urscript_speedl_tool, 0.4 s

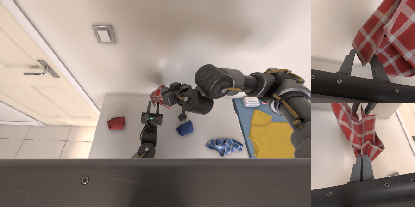R 43 497 358, -42 61 67, -87 -6 -49, 2. L -10 678 388, 10 7 99, 100 0 -10, 36. Base. Head 0 60. Camera 1619, 0 87 50, 100 0 0

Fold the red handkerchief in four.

speedl(in_tool([0.000, 0.000, 0.000, 0.00, 0.00, 0.00]), a=5) # right
rq_move(255) # right
speedl(in_tool([0.002, 0.000, 0.000, 0.00, 0.00, 0.00]), a=5) # left
rq_move(204) # left
set_base([0.000, 0.000, 0.000])
set_head([0.00, 0.00])
